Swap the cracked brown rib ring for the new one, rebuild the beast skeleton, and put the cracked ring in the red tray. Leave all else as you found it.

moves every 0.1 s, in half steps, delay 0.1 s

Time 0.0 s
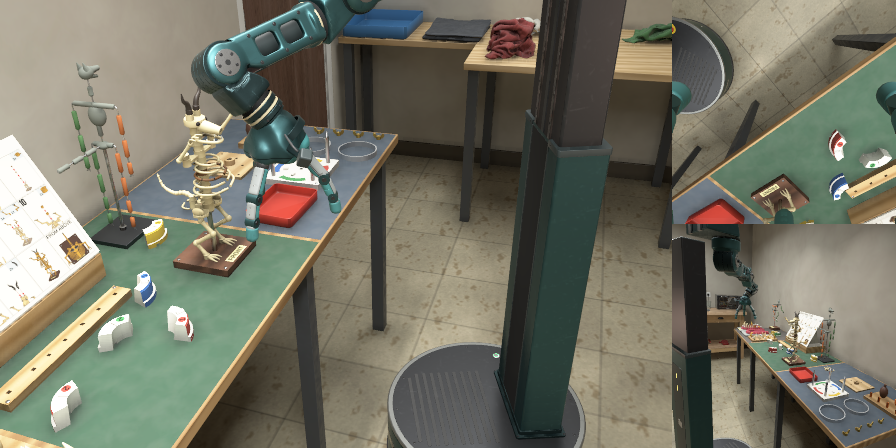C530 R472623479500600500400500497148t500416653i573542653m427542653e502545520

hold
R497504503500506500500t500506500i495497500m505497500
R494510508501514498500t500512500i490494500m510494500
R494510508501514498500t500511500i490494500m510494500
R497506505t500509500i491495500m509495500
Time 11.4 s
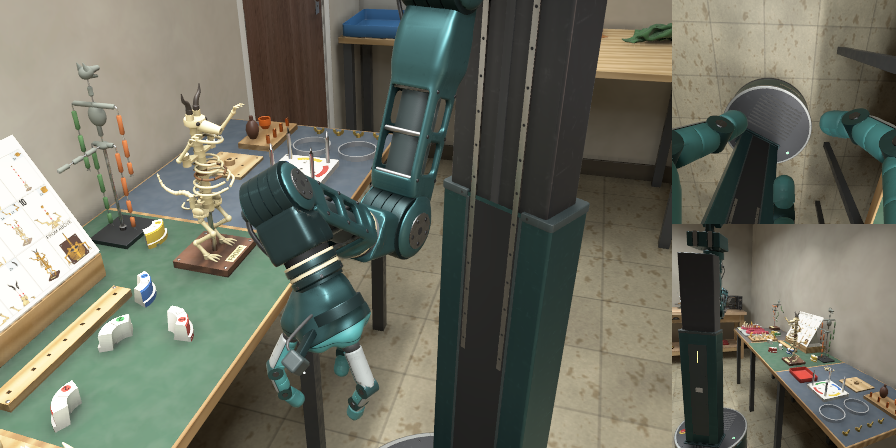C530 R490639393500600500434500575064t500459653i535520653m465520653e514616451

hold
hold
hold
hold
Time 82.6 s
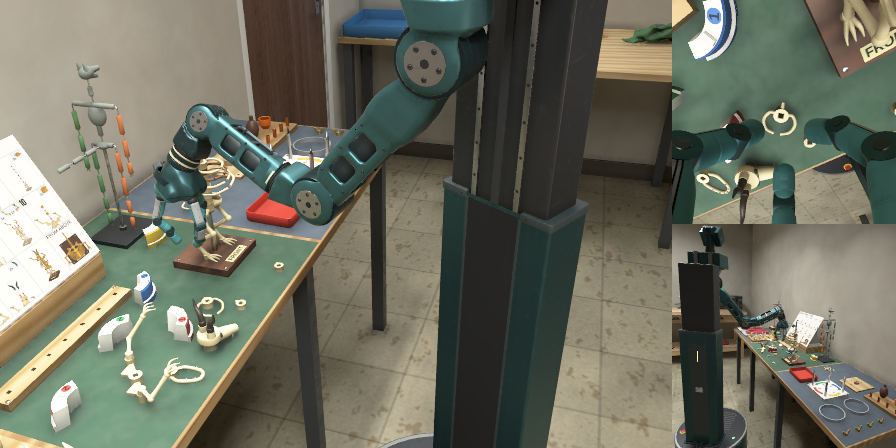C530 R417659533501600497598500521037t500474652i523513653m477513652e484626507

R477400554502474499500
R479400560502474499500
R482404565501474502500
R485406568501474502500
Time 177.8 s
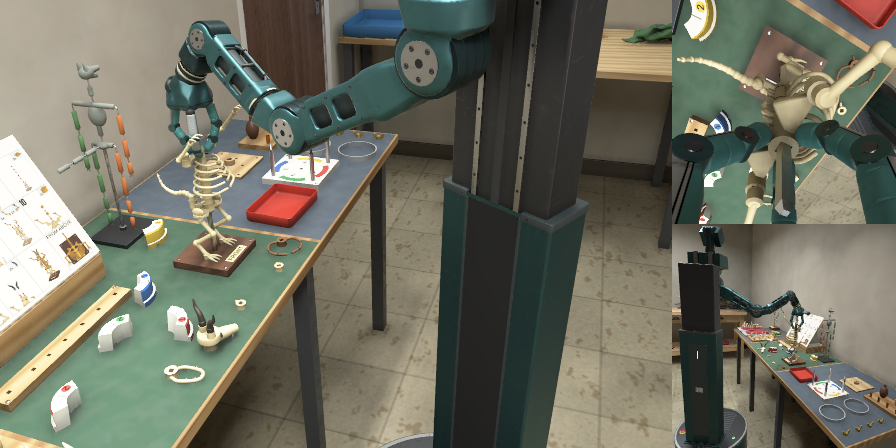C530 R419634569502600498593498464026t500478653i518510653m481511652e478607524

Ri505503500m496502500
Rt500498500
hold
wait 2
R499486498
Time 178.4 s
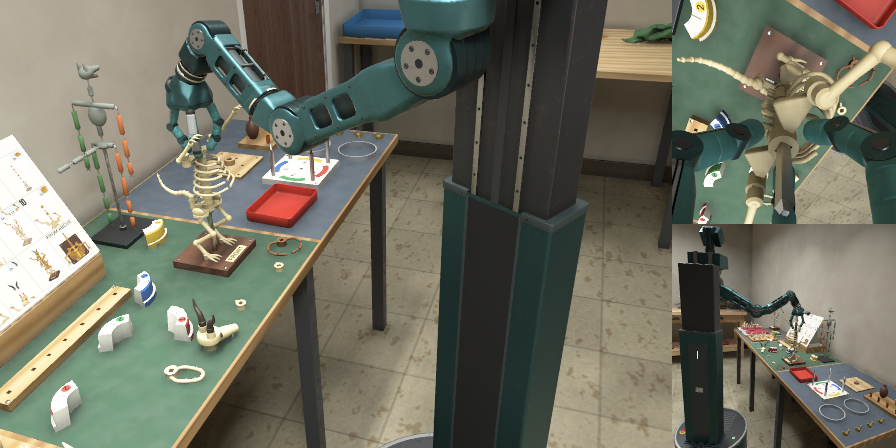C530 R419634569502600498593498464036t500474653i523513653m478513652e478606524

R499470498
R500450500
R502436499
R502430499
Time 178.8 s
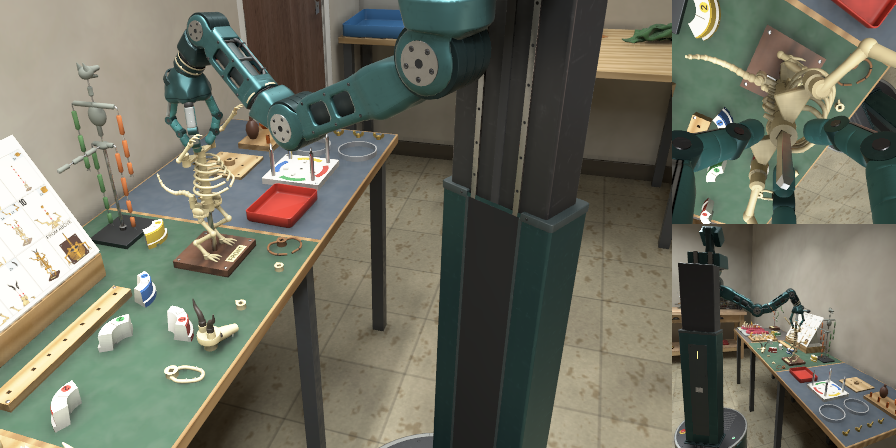C530 R419625569502600498593498464036t500473653i523513653m478513652e476602526

R505432497t500501500i499500500
R526448481500496500500t500504498i495497498m505497498
R550472462502492501500t500502500i498499500m501499500
R566514451502490501500t500503499i496498498m504498498
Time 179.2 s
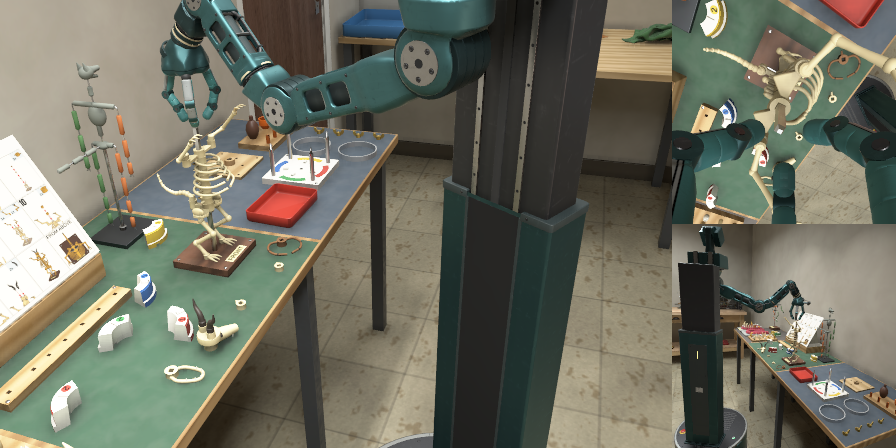C530 R425614565501600500594499466030t500476652i520512652m480512652e476601527

R569550448502490499500t500506498i493496497m507496497
R563576450502492499500t500499501i501501501m499501501
R552588455502492499500
R546598463502492499500
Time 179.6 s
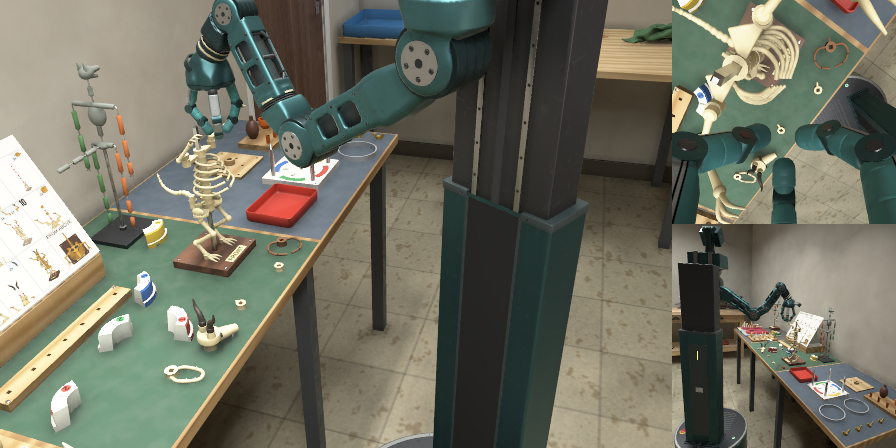C530 R437627555500600502596500472028t500477652i519511652m481511652e486619519

R543600468504492499500
R543600474502494499500
R540602481499494498500
R537604492
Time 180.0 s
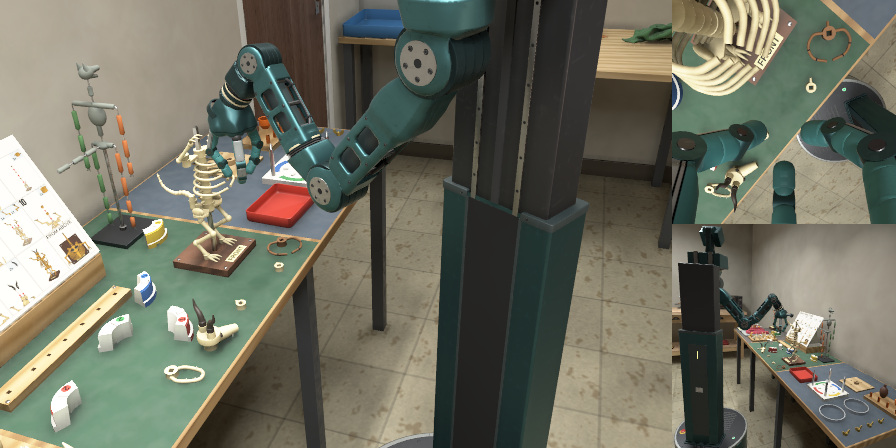C530 R445646550500600504597501476032t500476653i521512653m479512652e499634509

R535606499498496501500
R533604508498496501500
R532602512496494501500
R531596514
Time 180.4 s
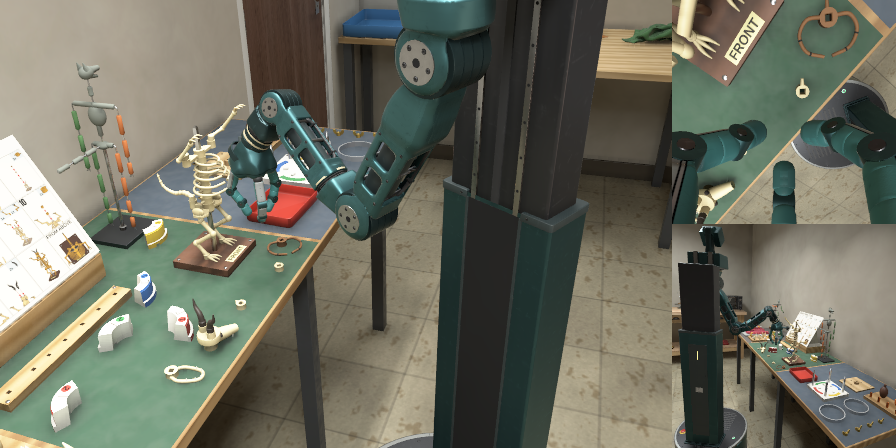C530 R452668550501600502598500480032t500476653i521512653m479512652e510641501

R526586512498496501500
R519564509
R512540507
R505518503
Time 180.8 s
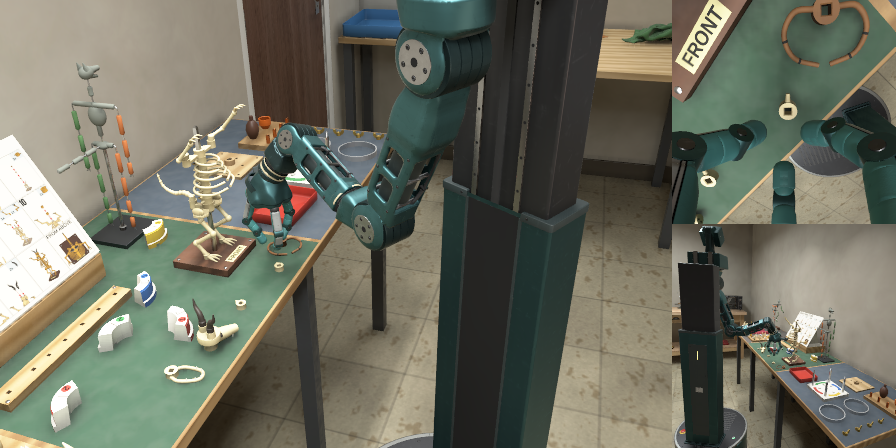C530 R458685553500600500598500482032t500476653i521512653m479512652e514643499

hold
R500500500498500501500
hold
hold
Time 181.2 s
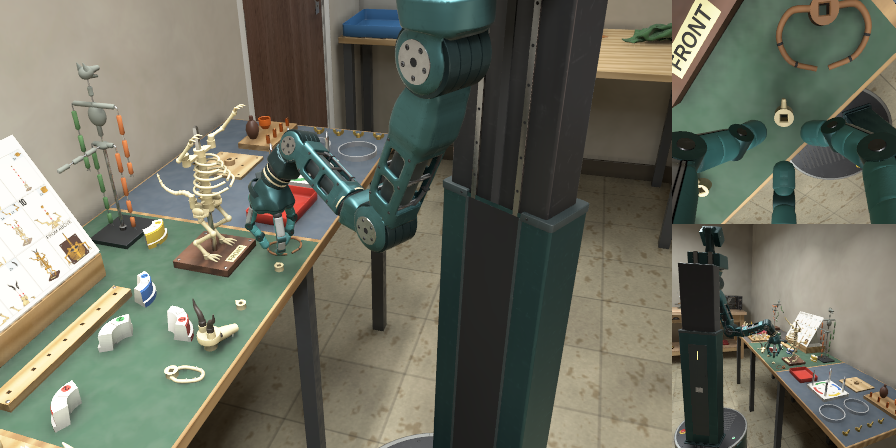C530 R458685553500600500598500482032t500476653i521512653m479512652e514643499

R500512500
R500526500502498499500
R500546500
R500556500
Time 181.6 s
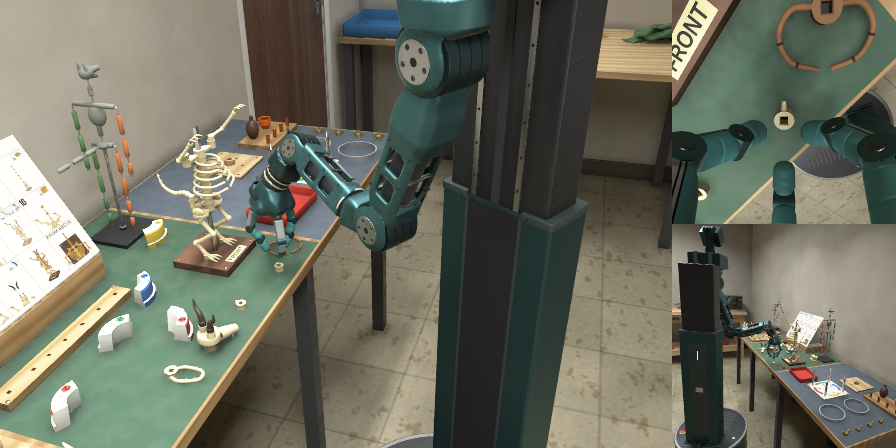C530 R458690553500600500599500483032t500476653i521512653m479512652e515643498

R500552500
R500536500
R500518500
hold
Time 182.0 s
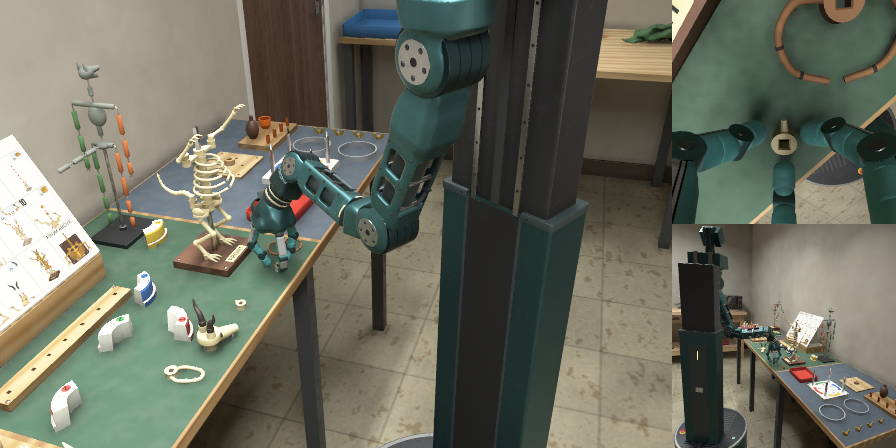C530 R458699553500600500599500483032t500476653i521512653m479512652e515644498

hold
R500500500t500504500i497498500m502499500
Rt500506500i495497500m504498500
Rt500506500m504497500
Rt500506500i495497500m504497500
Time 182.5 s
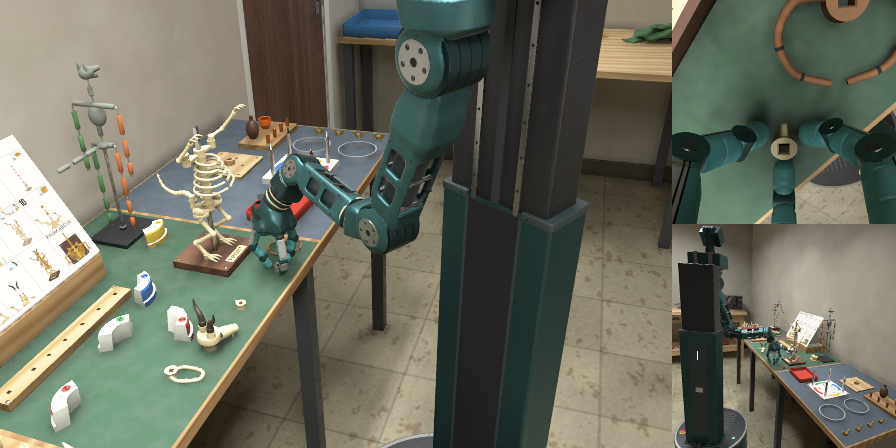C530 R458699553500600500599500483023t500481653i517510653m482510653e515644498

Rt500506500i495497500m505497500
Rt500506500i495497500m505497500
Rt500503498i497498498m503498498
Rt500506496i491495495m508495495
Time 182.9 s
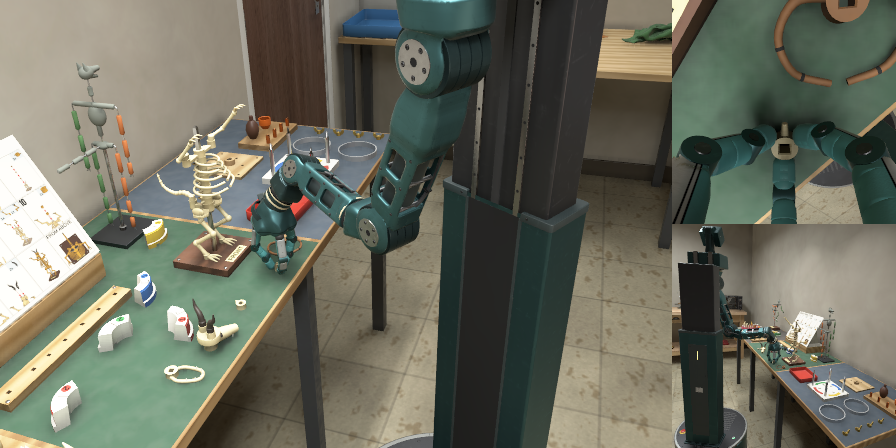C530 R458699553500600500599500483017t500485654i515508654m484509654e515644498

Rt500510494i486492492m513493492
Rt500511494i486492491m514492492
Rt500511495i486492492
hold
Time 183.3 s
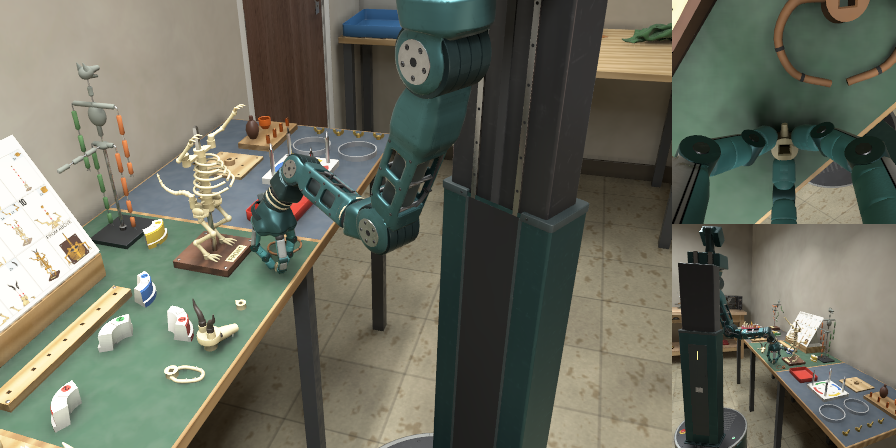C530 R458699553500600500599500483015t500485652i513508652m485509652e515644498

hold
R500486500
R500466500
R498438501501496502500
